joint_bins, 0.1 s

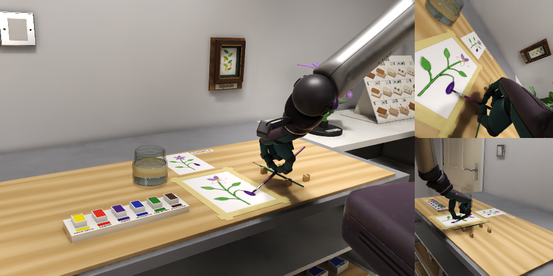R joints 26 48 63 130 62 -56 -87, 447 140 46, 11 -26 -96, 94 33 2, 0, tips 17 37 106, 19 53 109, 7 44 65, -10 42 58, -21 40 53. Torso joints 697. Base. Camera -306 469 359, 94 -20 -28, -19 -98 4

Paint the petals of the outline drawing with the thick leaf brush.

128 128 128 129 128 128 129 1 128 128 128 128 128 128 128 128 128 128 128 128 128 128 128 128 128 128 128
